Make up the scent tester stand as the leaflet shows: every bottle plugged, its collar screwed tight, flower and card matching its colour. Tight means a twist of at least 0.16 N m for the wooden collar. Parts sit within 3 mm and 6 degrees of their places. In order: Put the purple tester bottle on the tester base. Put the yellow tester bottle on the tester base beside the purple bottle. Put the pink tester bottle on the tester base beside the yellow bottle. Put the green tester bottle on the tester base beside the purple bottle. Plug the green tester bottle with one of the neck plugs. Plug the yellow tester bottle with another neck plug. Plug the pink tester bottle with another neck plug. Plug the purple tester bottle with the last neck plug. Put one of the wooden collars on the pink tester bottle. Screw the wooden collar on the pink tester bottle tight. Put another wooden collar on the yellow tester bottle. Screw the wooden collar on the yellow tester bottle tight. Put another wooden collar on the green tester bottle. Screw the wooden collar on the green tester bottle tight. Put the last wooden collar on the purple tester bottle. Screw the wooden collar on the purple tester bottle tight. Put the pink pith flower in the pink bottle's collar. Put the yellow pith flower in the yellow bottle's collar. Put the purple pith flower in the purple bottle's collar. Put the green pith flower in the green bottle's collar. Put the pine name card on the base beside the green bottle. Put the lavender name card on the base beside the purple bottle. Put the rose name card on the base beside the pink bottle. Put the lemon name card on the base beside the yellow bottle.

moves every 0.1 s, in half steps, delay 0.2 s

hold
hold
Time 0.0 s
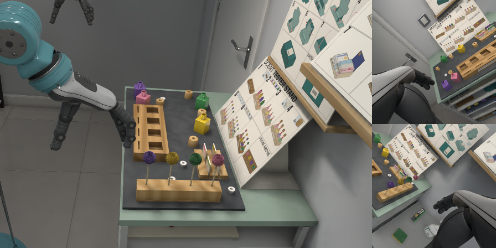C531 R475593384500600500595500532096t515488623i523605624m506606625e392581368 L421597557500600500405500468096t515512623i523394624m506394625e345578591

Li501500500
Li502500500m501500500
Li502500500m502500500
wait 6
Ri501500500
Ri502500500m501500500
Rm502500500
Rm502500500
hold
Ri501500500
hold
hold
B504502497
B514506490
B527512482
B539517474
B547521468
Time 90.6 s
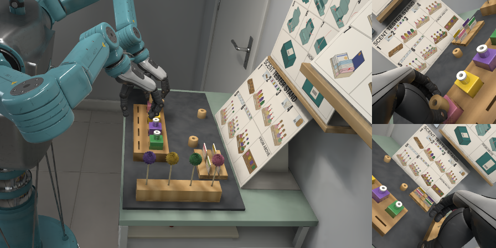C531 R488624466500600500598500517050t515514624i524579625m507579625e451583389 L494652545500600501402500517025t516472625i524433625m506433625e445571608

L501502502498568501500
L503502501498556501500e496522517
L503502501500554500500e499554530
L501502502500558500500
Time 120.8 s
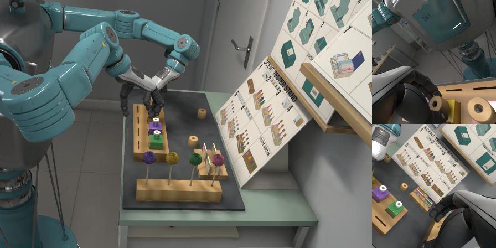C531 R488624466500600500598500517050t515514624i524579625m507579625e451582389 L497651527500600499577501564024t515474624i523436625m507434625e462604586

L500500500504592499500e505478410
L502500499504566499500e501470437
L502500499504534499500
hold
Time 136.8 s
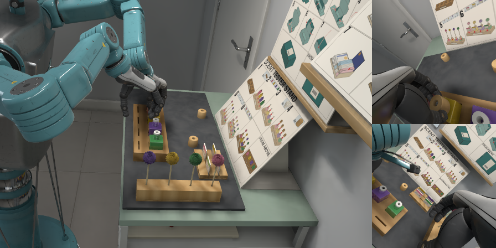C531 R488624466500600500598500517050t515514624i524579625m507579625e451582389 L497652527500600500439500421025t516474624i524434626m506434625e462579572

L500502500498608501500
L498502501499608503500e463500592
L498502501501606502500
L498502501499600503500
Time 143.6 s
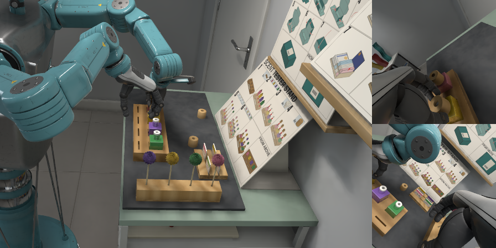C531 R488624466500600500598500517050t515514624i524579625m507579625e451582389 L496652527500600500540500408034t516478624i524429625m506429625e463586556

Lt500495500i500505500m500504500
L500500500500504500500t500495500i500506500m500504500e502508506
L500500500500512500500t500501500i499500500m500505500e504514511
L500500500500522500500t500496499i499503499m500501499e505518517
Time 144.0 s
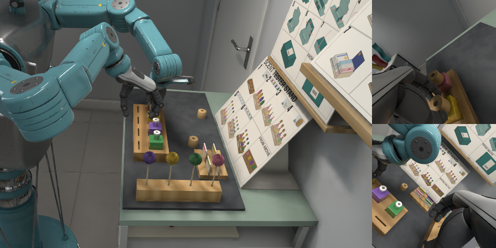C531 R488624466500600500598500517050t515514624i524579625m507579625e451582389 L497652527500600500539500408027t515474625i524433626m506432625e463586556

L500500500500544500500t501487497i499506498m500503498e507524528
L500502500500566500500t501480494i499510497m500506497e505522539
L500500500500586500500t501484496i499509498m500506498
L500500500500600500500t501483495m500507498
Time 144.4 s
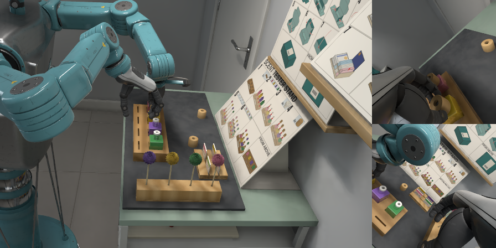C531 R488624466500600500598500517050t515514624i524579625m507579625e451582389 L497652527500600500515500401025t516473624i524434625m506434625e464590560

L501500502500606500500t501481494i498511497m500508497e491466564
L501500502500608500500t501480494
L500500500500608500500e482470574
L500502500501608502500
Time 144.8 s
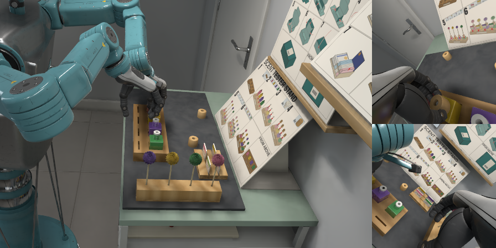C531 R488624466500600500598500517050t515514624i524579625m507579625e451582389 L497652527500600500444500417023t515472624i524434626m506434625e464587571

L500502500499608503500
L500502500499608503500e465498596
L500502500498608501500
L500502500500606500500e462502573
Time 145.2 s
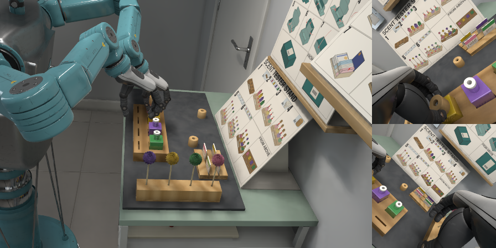C531 R488624466500600500598500517050t515514624i524579625m507579625e451582389 L497652527500600500401500483023t515472624i524434625m506434625e459583589

L498502501500594500500
L498502501499584503500
L500502500499578503500
L500502500498574501500
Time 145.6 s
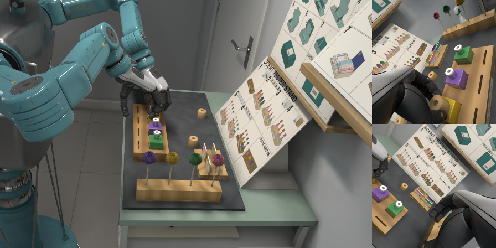C531 R488624466500600500598500517050t515514624i524579625m507579625e451582389 L496653527500600501416500554023t514472624i524434625m506434625e452583604

L500502500500570500500e502524506
L502502499500572500500
L501502497500578500500e517552489
L499500498500586500500
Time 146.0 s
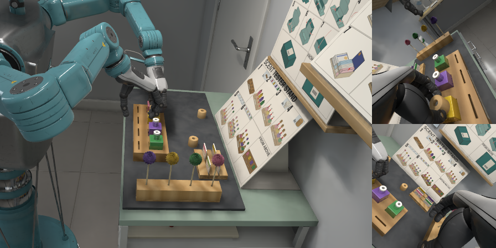C531 R488624466500600500598500517050t515514624i524579625m507579625e451582389 L497653527500600501455499589023t514472624i524434625m506434625e450586608

L497500499500594500500
L499502498500602500500e540538433
L499502498500602500500
L499500498500592500500
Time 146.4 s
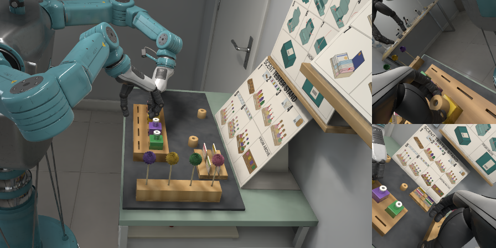C531 R488624466500600500598500517050t515514624i524579625m507579625e451582389 L497653527500600500518500598023t515472624i524434625m506434624e455597603

L497500499502580499500
L496500501502570499500e522496427
L498502501502560499500
L501500497502550499500t495480493
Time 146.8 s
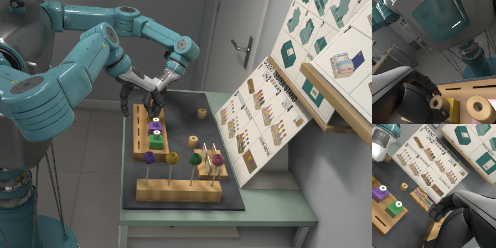C531 R488624466500600500598500517050t515514624i524579625m507579625e451582389 L497653527500600499573501568023t520473624i524434625m506435624e462601586

L501500497504542499500t492480494m500507498
L499500498504538499500
L500500500502528499500t489481494
L500500500502514499500t488481493m501506498
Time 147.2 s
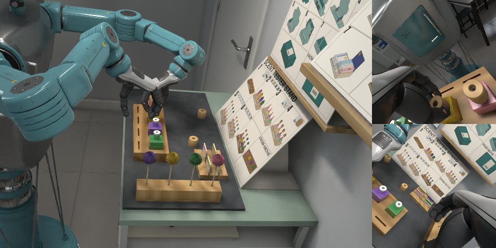C531 R488624466500600500598500517050t515514624i524579625m507579625e451582389 L497653527499600499592501539022t523472624i524435625m505435624e465601575

Li499507498m501509496
hold
L500502496t494485495i499504499m500511496
Lt496493498i500502499m500506498
L500504496t500500501i500499500m499500500
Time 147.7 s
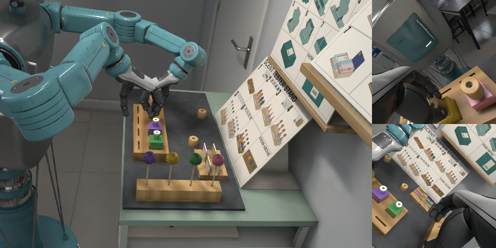C531 R488624466500600500598500517050t515514624i524579625m507579625e451582389 L496652527499600499595501531019t519470623i524439624m506432625e465601571

Lt500501500m500499500
Lt499501500i500498500m500498500
Lt499501499i500498500m500497500
Lt499502499i500497500m500496500
Lt497509500i500488501m500492500
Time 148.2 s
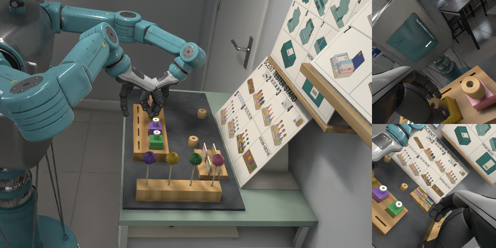C531 R488624466500600500598500517050t515514624i524579625m507579625e451582389 L496653527499600499595501531024t521473624i524437624m506431625e465601571

L503500501t495514500i499483500m500490500
Lt495512501i500487501m501493500
Lt497506500i500495500
Lt499501500
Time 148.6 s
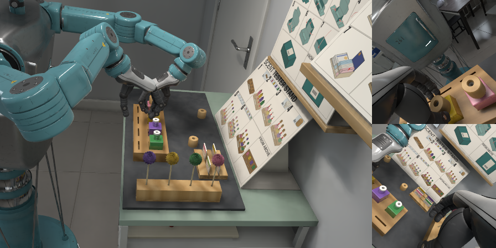C531 R488624466500600500598500517050t515514624i524579625m507579625e451582389 L496653526500600500595501531042t518481624i524426625m506423625e465601571

Lt500499500
hold
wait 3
L500486500
L500464500
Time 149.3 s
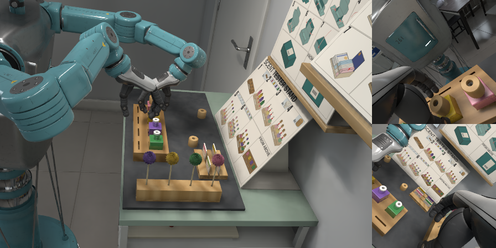C531 R488624466500600500598500517050t515514624i524579625m507579625e451582389 L497653527500600500595500531051t515486624i524420625m507420625e465601571

L503452503500492500500
L510452509500478500500e498470516
L522468517500458500500
L533490523500438500500
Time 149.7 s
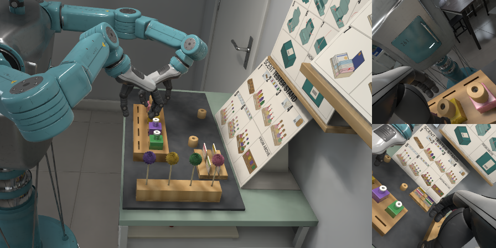C531 R488624466500600500598500517050t515514624i524579625m507579625e451582389 L497645527500600500594500535051t515486624i524420625m507420625e465598571

L540506529500424500500
L546512534500416500500e484504569
L546512534500412500500e481500572
L546510534499410498500e475496577
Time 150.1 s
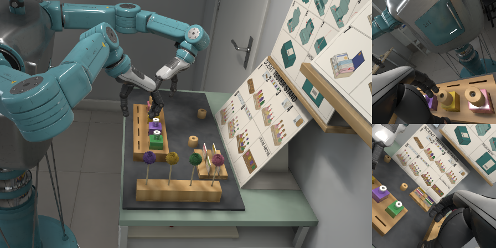C531 R488624466500600500598500517050t515514624i524579625m507579625e451582389 L505644532500600500567500574051t515486624i524420625m507420625e464596580

L546510534499412498500
L546510535499412498500
L546512534499412498500
L546512534499410498500e475478545
